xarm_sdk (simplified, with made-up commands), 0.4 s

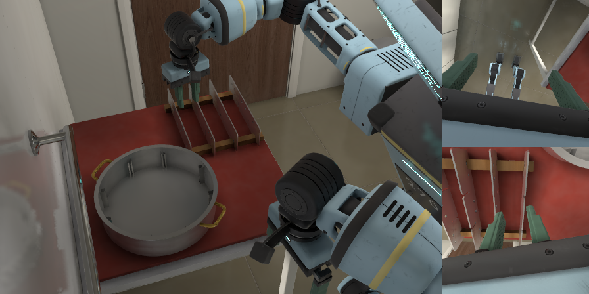R 408 -590 961, 0 1 -100, 100 8 0, 34. L 498 14 1084, 0 0 -100, 0 -100 0, 110. Base. Camera 804 339 1805, -33 -62 -71, -88 47 0
right.set_servo_cartesian([408.0, -590.0, 961.4, 179.9, -0.6, 94.8])
right.set_gripper_position(263)
left.set_servo_cartesian([498.2, 14.5, 1084.1, -180.0, -0.1, 0.0])
left.set_gripper_position(850)
base.move(0.0, 0.0, 0.0)

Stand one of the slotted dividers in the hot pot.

right.set_servo_cartesian([419.6, -629.1, 919.1, 180.1, -0.1, 80.8])
left.set_servo_cartesian([498.2, 14.4, 1084.1, -180.0, -0.1, 0.0])
base.move(-0.1, 0.0, 0.0)
